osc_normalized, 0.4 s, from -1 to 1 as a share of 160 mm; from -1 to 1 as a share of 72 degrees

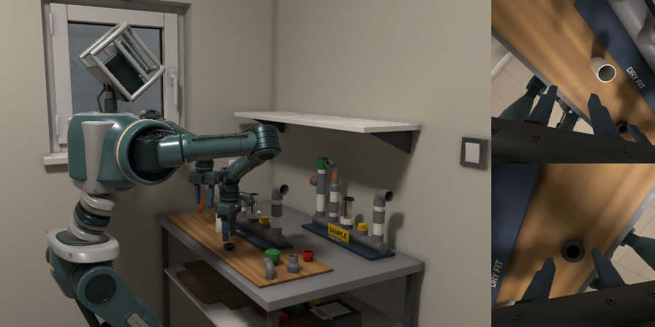R 383 -119 62, 0 1 -100, -84 -55 0, 55. L 414 90 132, 0 1 -100, 45 -89 -1, 47. Base. Camera -489 -1365 568, 59 79 -17, 80 -60 1

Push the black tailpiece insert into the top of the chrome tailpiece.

[0.000, 0.000, 0.000, 0.000, 0.000, 0.000, 0.00, -0.066, 0.062, -0.102, -0.001, -0.002, 0.017, 0.15, 0.000, 0.000, 0.000]
